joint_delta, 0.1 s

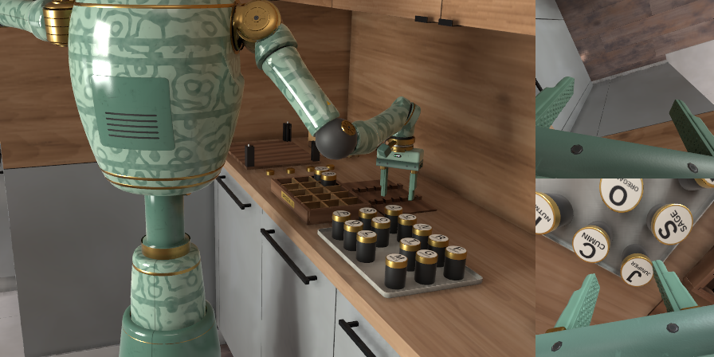R joints -28 35 41 101 83 -118 30, 180 -576 120, 0 -1 -100, 25 97 -1, 62. L joints 97 66 -94 102 130 -112 73, 425 369 364, 0 0 -100, 0 100 0, 110. Torso joints 584. Base. Camera -1504 -577 674, 93 19 -30, 21 -98 1

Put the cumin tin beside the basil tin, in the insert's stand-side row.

R480483540459474538414501 L499500500499499501499500 B500500500
